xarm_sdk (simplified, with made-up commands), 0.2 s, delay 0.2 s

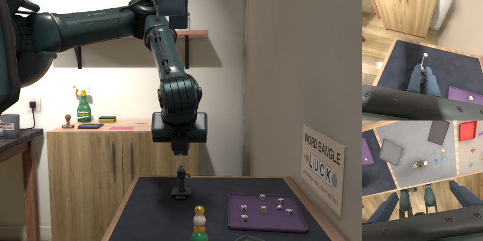R 391 -144 1059, 0 0 -100, 0 -100 0, 110. L 378 330 818, -1 76 -65, 100 0 0, 10. Base. Camera 410 -530 1008, -3 99 -14, 100 3 0
right.set_servo_cartesian([390.8, -144.2, 1059.3, 180.0, 0.0, 0.0])
right.set_gripper_position(850)
left.set_servo_cartesian([378.3, 330.3, 818.4, -179.7, -49.7, 90.0])
left.set_gripper_position(75)
base.move(0.0, 0.0, 0.0)

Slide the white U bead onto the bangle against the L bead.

right.set_servo_cartesian([390.8, -144.2, 1059.2, 180.0, 0.0, 0.0])
left.set_servo_cartesian([378.3, 330.4, 818.5, -179.7, -49.7, 90.0])
left.set_gripper_position(114)
base.move(-0.1, 0.0, 0.0)
